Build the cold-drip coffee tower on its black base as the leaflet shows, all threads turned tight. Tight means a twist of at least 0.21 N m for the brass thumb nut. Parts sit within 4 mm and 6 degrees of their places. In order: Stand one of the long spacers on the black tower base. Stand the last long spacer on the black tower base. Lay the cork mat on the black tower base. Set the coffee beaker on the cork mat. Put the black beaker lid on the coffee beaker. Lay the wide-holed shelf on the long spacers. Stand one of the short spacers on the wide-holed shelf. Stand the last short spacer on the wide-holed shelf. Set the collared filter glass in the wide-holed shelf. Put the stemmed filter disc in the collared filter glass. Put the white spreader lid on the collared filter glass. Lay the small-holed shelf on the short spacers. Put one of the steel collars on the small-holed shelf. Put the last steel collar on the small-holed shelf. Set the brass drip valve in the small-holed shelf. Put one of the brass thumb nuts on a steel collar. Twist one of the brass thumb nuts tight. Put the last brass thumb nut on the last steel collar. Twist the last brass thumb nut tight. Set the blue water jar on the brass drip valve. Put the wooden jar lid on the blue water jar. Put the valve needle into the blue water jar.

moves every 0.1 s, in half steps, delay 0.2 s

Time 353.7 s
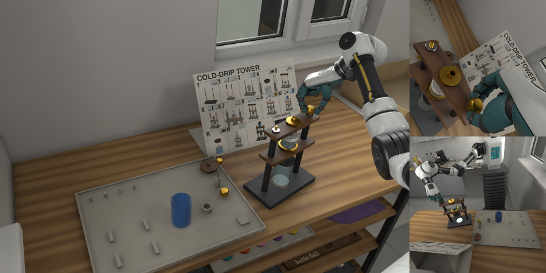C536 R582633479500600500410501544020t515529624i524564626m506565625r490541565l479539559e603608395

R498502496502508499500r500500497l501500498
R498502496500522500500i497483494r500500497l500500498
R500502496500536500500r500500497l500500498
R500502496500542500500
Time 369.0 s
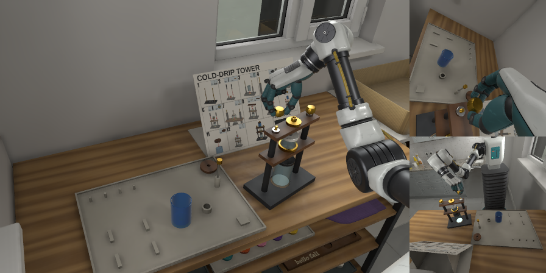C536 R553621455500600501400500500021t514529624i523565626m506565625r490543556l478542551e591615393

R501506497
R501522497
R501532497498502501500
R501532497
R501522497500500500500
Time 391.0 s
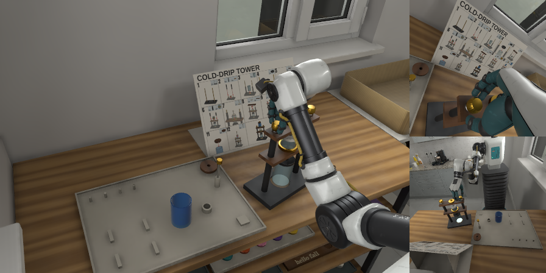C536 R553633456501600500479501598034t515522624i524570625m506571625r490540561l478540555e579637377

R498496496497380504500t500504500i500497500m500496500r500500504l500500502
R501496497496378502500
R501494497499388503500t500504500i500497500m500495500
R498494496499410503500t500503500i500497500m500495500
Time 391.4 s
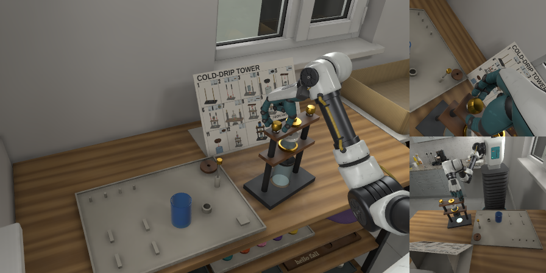C536 R552633456501600500415501553032t515523624i524570625m506570625r490540564l478539559e595630384

R498494496499438503500t500503500i500497500m500496500
R499494494499468503500t500501500i500497500
Ri500501500m501500500
Rt500505499i499500500m500498499r500500499
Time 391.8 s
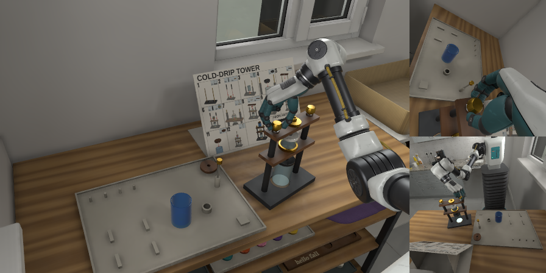C536 R552633456501600500400501494024t515526624i524566625m506565625r490540566l478539559e591619391

Rt500509498i499498499m500496498r500500497l501500498
Rt501507498
R498496496t501505499i500499500m500496499r500500497l501501497
R498496496502510499500t501506499i500499500r500500497
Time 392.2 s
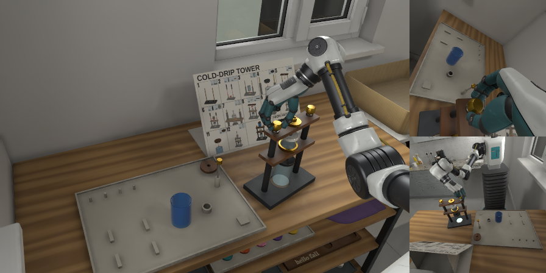C536 R553633455500600500401500489022t515528624i523565625m506565625r490540565l478539559e591618391

R498496496502532499500t501507499i500498500m500495499r500500497l500500498
R501496497499562498500t501508498r500500497l500500498
R501498497499592498500t501509498i500497499m500495498l500500498
R498498496500612500500m500494498r500501497l500501498
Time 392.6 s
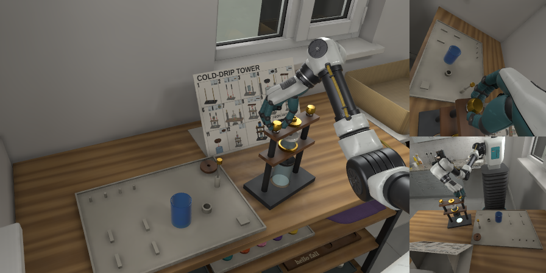C536 R552633456500600500400500497022t515528624i523565625m506564625r490540561l479540556e593620390

R498496496502618499500t501509498i499496499m500493497l500501498
R498496496502618499500t501511497i499496499r500501498l500501498
R498496496500616500500r500501499l500501498
R498496496500616500500r500501499
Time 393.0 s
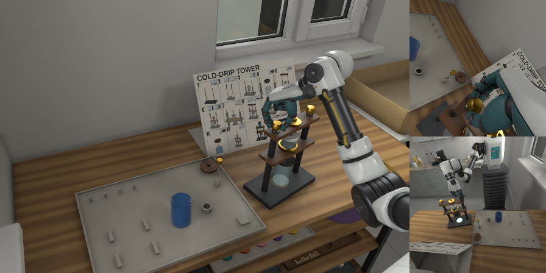C536 R553633456500600500421500561021t515528624i524565625m507564625r490541558l478541553e595631383

R499496498499616498500r500501499
R498496496501618497500
R498496496500620496500m499493498r499501499
R498496496498626496500
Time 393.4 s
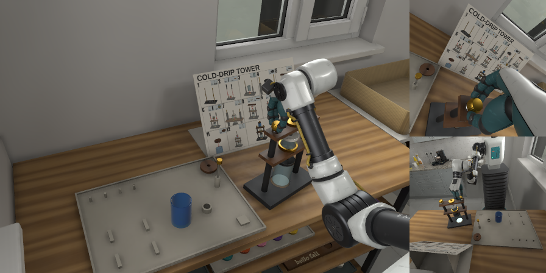C536 R553633456499600499487500599021t516528624i523565625m507564625r490542556l478542551e577637376

R498496496498614496500
R498496496501588497500t501510498m500494498r500501500
R498496496501540497500t500505499i500498500m500497499
R501496497500488500500t500499500i500501500m500500499r500499500
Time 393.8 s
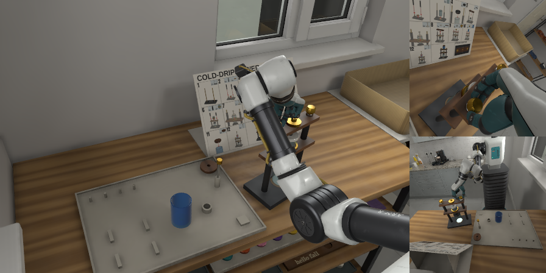C536 R552633456500600499563501578021t516528624i523565625m506564625r490542556l478542551e560630375

R501496497498438501500t500498500i500503500m500502500r500499500
R501498497498400501500t500496500i500505500m500504500
R498496496500380500500t500496500m500505500
R498496496503378501500i500501500m500503500
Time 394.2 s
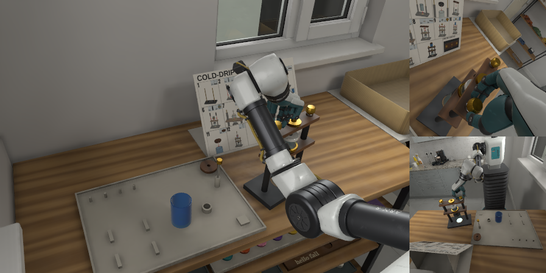C536 R553633456500600500570500572023t516527624i523565625m506564625r490542556l478542551e560630375

R498496496501380502500t500499500i500501500m500504500r500498502l500499501
R499496498500382500500r500499506l501498505
R498494496500384500500m500502500r500499505l501499504
R498496496499384503500t499499500i500501500l501499506
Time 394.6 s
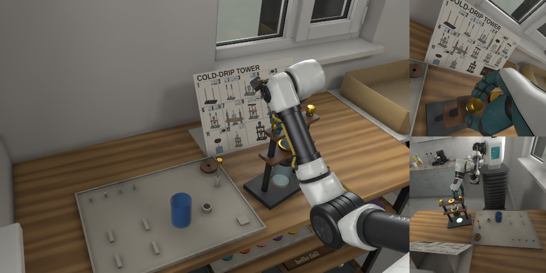C536 R553633456500600500500500600031t516523624i524569625m506569625r490542556l478542551e576637376

R498496496499382503500t499505500i500497500m500495500r500500505l500499505
R500494496499380503500
R500494496499380503500t500505500i500496500m500495500
R498494496497396504500t500504500i500497500m500495500
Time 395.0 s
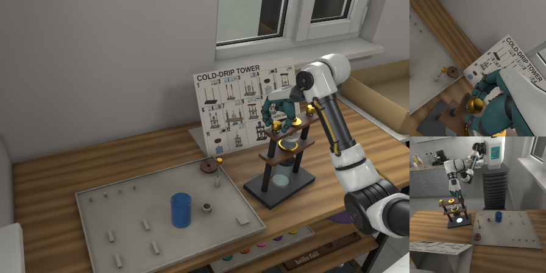C536 R552633456502600500422501563032t515523624i524570625m506571625r490540563l479539558e593632383

R496494497497418504500i500496500
R498494496499452503500t500499500m500500499
Rt500505499i500501500m500499499
Rt500511497i500499499m500497498r500500498l501500498
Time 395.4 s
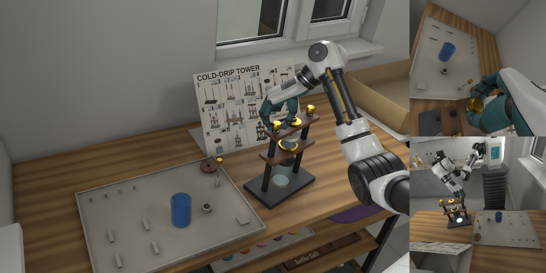C536 R552633456501600500400501498023t515527625i524566625m506565626r490540566l478539560e592620390

R500496496500500500500t500510497r500500497
R498496496t499507498m500497499l501501497
R498496496500508500500t499507498m500496499r500500497
R498496496502528499500r500500497l501500498
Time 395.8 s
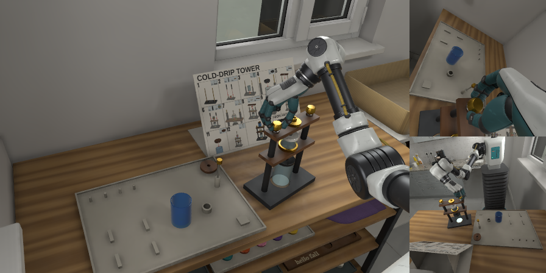C536 R553633456500600500401500489022t516529624i524566625m506566625r490540564l479539558e591618391

R498496496502558499500l500500498
R498496496500590500500r500500497l500500498
R498496496500610500500t502508498i499498500l500500498
R498496496500618500500t503509498i499497500m500496499r500501497l500501498
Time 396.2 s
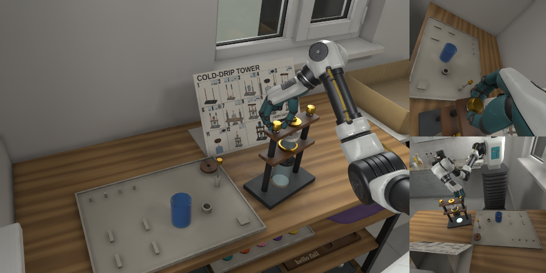C536 R553633456501600500400501508021t514528624i524565625m506565625r490540561l479540555e594622389

R496496497502620499500t503510498m500495499l500501498
R496496497502618499500i499496499m500495498l500501498
R498496496502616499500t502511497r500501499
R499496498499616498500l500501499
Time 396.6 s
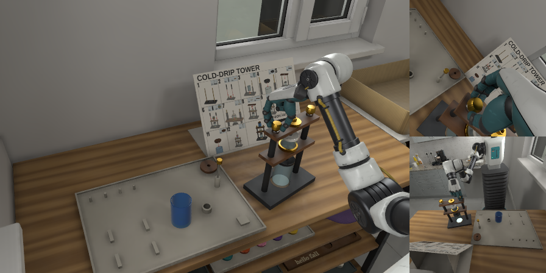C536 R553633456500600500433500574021t514529624i524565625m506565625r490541558l478541553e592634381

R499496498499616498500
R498496496498620496500m500496499r499501499
R498496496498626496500
R499494498500616496500
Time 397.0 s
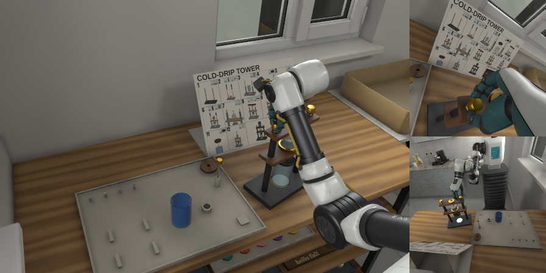C536 R553633456499600500495500600021t514528624i523565625m506564625r490542557l478542551e573637375

R499494498501592497500
Rt501506499i500498500m500498499
R501494497499494498500t501500500i500501500m500500499
R501496497499444498500t501498500i500502500m500502500
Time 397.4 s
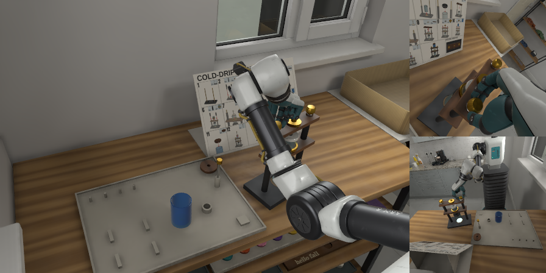C536 R552633456500600500567500574021t514529624i523565625m506564625r489543556l478542551e559629376

R501496497497404499500t501496500i500505500m500504500
R500498496498382501500t500496500m500505500
R498496496500376500500
R498498496500378500500m500503500r500499502l500500502
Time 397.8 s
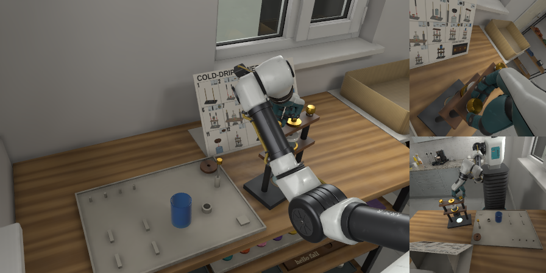C536 R553633456500600500551500586026t515525624i523567625m506567625r489543556l478542551e562632374

R498496496500384500500i500501500r500498506l501498505
R498496496500384500500r500499504l501497504
R498496496499382503500i500501500r500500502l501498504
R498496496499380503500t500504500i500497500m500497500r500499505l501499504
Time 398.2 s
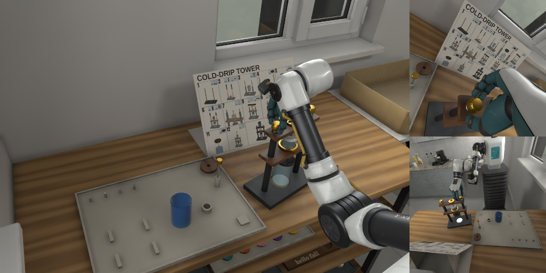C536 R553633456501600500473500596033t515523624i523570625m506571625r490541559l478541553e580637377

R500496496497378504500t500505500i500496500m500495500
R500496496498378501500t500505500i500496500
R501494497499394503500t500504500i500496500m500495500l500500501
R498494496499416503500t500504500i500496500m500496500
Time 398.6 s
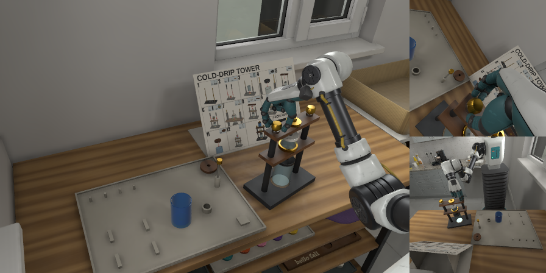C536 R552633456501600500412501548028t515526624i523568625m506569625r490540565l479539559e595629384

R498494496499450503500t500504499i500499500m500499500
R497496495498478501500t501508498i500497499m500499499r500501498l500501498
R500496496500494500500t501512496i499497498m500498498r500500497l501500497
Rt500511497l501501497
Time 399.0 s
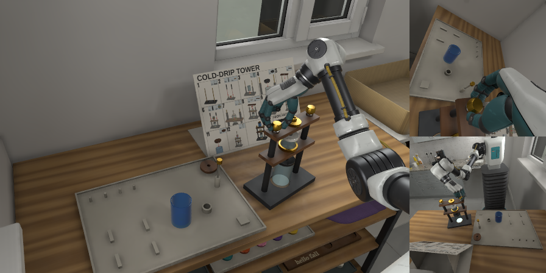C536 R552633456500600500400500492023t515527625i524565626m506565625r490540566l479539560e591618391

Rt500512497i499495499m500495499r500500497l501501497
R498494496500508500500t500511498r500500497
R498494496500528500500l500500498
R498496496500554500500r500501497l500500498
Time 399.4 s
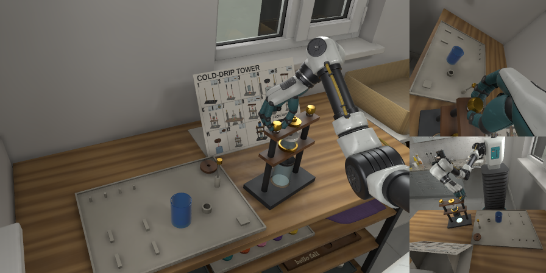C536 R553633456500600500401500489021t515529624i523566625m506566625r490540563l479540557e591618391

R499496498500586500500
R498496496502608499500t501512497r500501497l500501498
R498496496502618499500
R498496496502620499500
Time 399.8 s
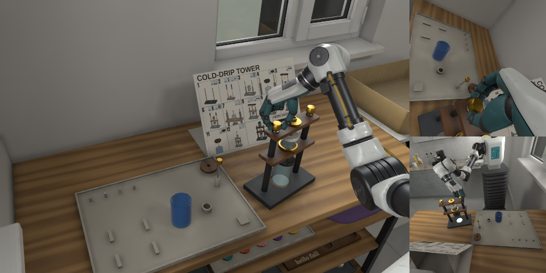C536 R553633455500600499402501522021t515529625i523565625m506565625r490541559l478540553e595624388

R499496498500618500500r500501499l500501499
R499496498500616500500
R499496498499614498500
R499496498501616497500r500501499
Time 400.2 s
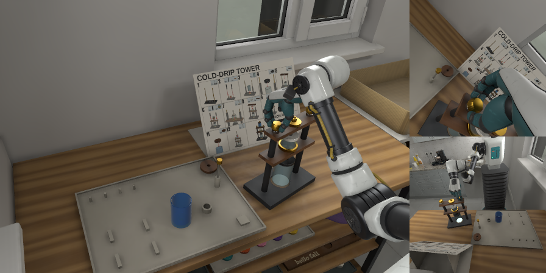C536 R552633455500600500448500585021t515529625i523565625m507565625r490541557l478541552e588636379

R499496498501620497500
R499496498499626498500
R499496498498616496500
R501496497498594496500
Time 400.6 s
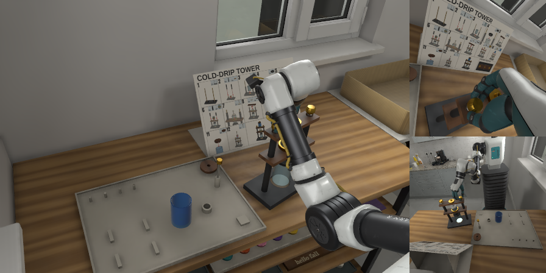C536 R552633455499600500523500597021t515529625i523565625m507565625r490543556l478542551e568636374

R501496497500552496500t501506498i500498499m500497499
R501496497499500498500t500501500i500499500m500499500
R501496497498450501500t500498500i500502500m500502500
R501496497498408501500t500497500i500505500m500504500
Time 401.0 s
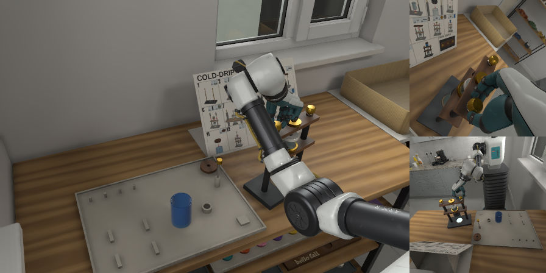C536 R552633456500600500576500565021t514528625i524564625m507565625r490543556l478542551e558628376

R500498496500384500500t500494500i500507500m500507500r500499502l500499501
R500498496500376500500i500504500m500505500r500499504l501498503
R498496496500378500500l501497504
R498496496500382500500t500500499r500499506l501499505
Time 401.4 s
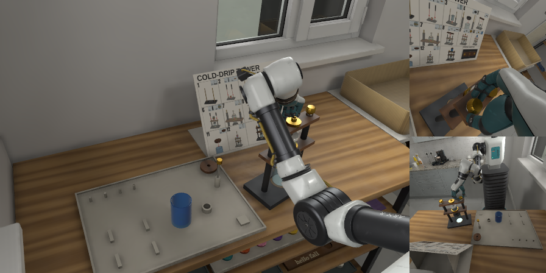C536 R553633456500600499535501594030t514524625i524569625m507569625r490542556l478542551e566634374

R496496497501384502500
R498496496499382503500t500501500r500499505l500500503
R498496496499382503500t500502500i500499500m500497500l500500503
R500496496499380503500t500504500i500496500m500495500
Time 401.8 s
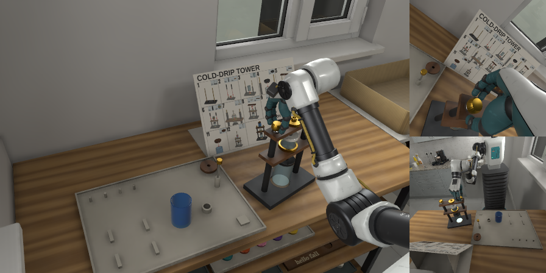C536 R553633456501600500456501590034t515522624i524571625m507572625r490541563l479539557e585636378

R498496496499378503500t500505500m500495500
R498494496499390503500t500504500i500496500m500495500
R498494496499414503500t500504500i500496500m500496500
R497494495499446503500t500504500i500496500m500497500
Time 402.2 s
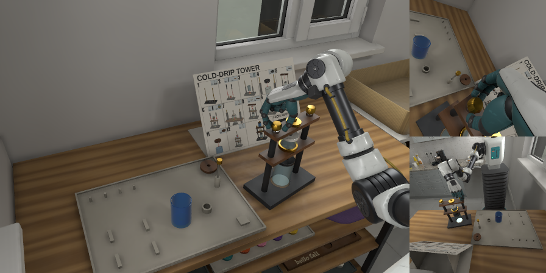C536 R553634456501600500409501541028t515525624i524568625m507568625r490540566l479539560e595626386

R499494494498474501500t500503499i499500500m500499499l500500499
Rt501508498i500499499m500497498r500500498l500500498
R500496496500500500500t501512497i500497499m500495498r500500497l501500497
Ri500496499r500500497
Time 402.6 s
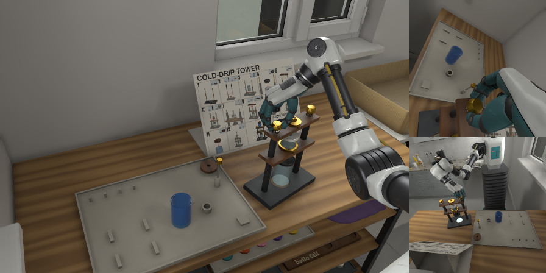C536 R552633456500600500401500489023t515527625i524565625m506565626r490540566l478539560e591618391

Rt501511497i499496499m499494498r500500497l501501497
Rt500510497r500500497
Rt500508498i500498499m500496498r500500497l500500498
R498496496500514500500i500498500m500496499r500500497l500500498
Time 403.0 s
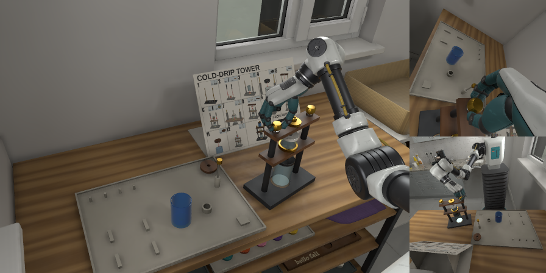C536 R553633456500600500401500489022t515528624i524565625m506565625r490540562l479540556e591618391

R499496498500536500500l500500498
R501496497502568499500r500501498l500501498
R499496498501598497500
R498496496502614499500
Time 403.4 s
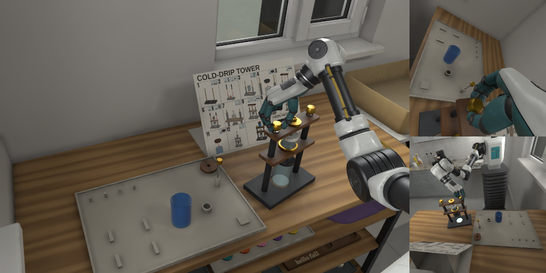C536 R552633455500600499400500495022t515528624i524565625m506565625r491540559l479540554e593620390

R498496496500618500500t501509498i499497499m500495498r499501499l500501499
R498496496501618502500t502510498i499496499m500494498
R496496497500616500500t503511498i499495499
R498496496501616497500r500501499l500500499
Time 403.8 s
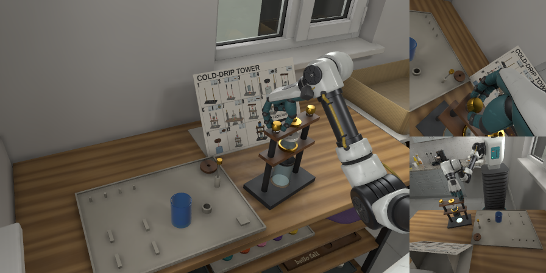C536 R553633456500600500423501564021t514528624i524565625m506565626r490541557l478541552e594632382

R498496496499616498500t502511497
R498496496499618498500r500501499
R498496496498622496500
R498496496500624496500
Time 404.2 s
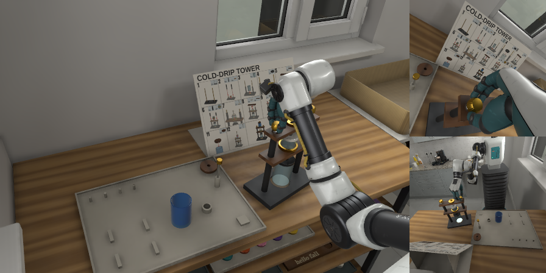C536 R553633456499600500492500600021t514528624i524565625m506564625r490542556l478542551e576637376

R498496496500608496500
R499494498501580497500t502509498i499497499m500496498
R499494498499530498500t501504499i500499499m500498499
R499496498499480498500t500499500i500501500m500501500
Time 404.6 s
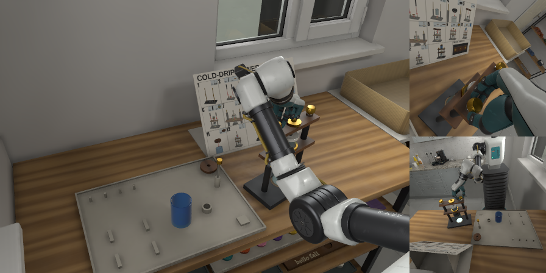C536 R552633455499600500565500576021t514528624i524564625m506564625r490542556l478542551e560630375

R501496497498428501500t500498500i500503500m500503500
R500496496498394501500t500496500i500505500m500505500
R500498496500378500500t501495500i500506500m500507500r500500503l500499503
R498498496502376499500t501496500i500504500m500505500r500499504
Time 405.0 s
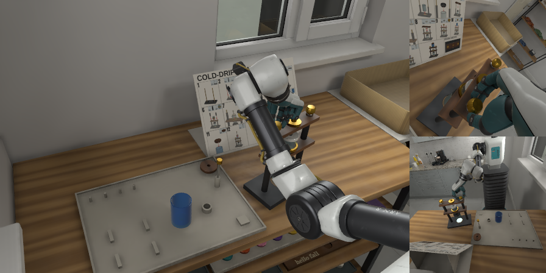C536 R552633456500600500562500579025t514526624i524566625m506566626r490542556l478542551e560631375

R499496498500380500500t501499500m500502500r500498507l501498506
R498496496500384500500l501499503
R498496496499384503500r500500503l500500503
R497498495499384503500r500500502l500500502
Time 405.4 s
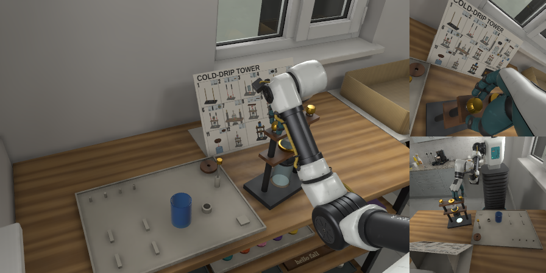C536 R553634456501600500486500599035t515522624i523571625m506572625r490541560l478540555e577637376

R498496496499380503500t500505500i500496500m500495500r500500503l501499503
R498494496499378503500l501499502
R501494497499380503500t500505500i500496500m500495500
R500494496499400503500t500504500i500496500m500495500
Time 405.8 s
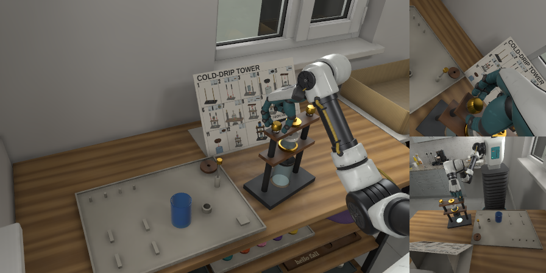C536 R552634456501600500420501560032t515523624i523571625m506570625r490541565l478539558e594632383

R498494496499426503500t500501500i500496500
R497494495498460501500t500501500i500499500m500499500
R500496496498484501500t500506498i500499499m500498498r500500499l500500499
R500496496t500511497i499497499m500497498r500500497l500500497
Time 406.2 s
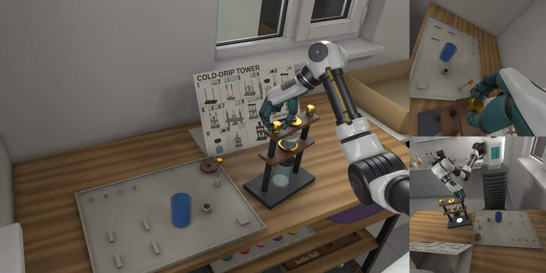C536 R552633456500600500400500496023t515527625i524566625m506565626r490541566l479539559e592620390

Rt501512497m500496498l501500497
Ri499496499m500495498r500500497
Rr500500497l501501498
Rl500500498
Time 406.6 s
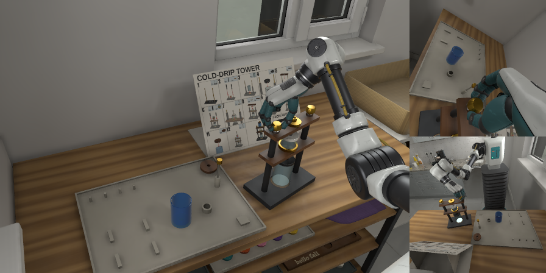C536 R553633456500600499401500489021t515529624i523565625m506565625r490540564l479539557e591618391

Ri500496499r500500497l500500498
Rl500500498
Rt500511497r500501497l500501498
hold
hold
